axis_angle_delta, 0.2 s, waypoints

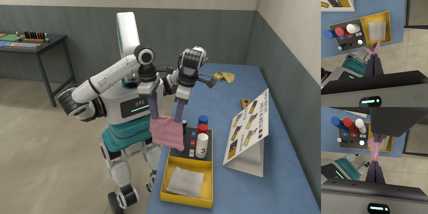R 363 -32 352, 9 9 -99, 70 -71 0, 2. L 429 35 352, -11 -11 -99, 70 -71 0, 3. Base. Camera 992 -375 888, -71 42 -57, 51 86 -1

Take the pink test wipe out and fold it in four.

right position: 0.0 0.1 0.0; rotation: -0.93 0.23 -0.29 0.1; gripper: 0.0
left position: 0.0 0.1 0.0; rotation: -0.89 -0.41 -0.19 0.1; gripper: 0.0
base: 0.0 0.0 -2.0
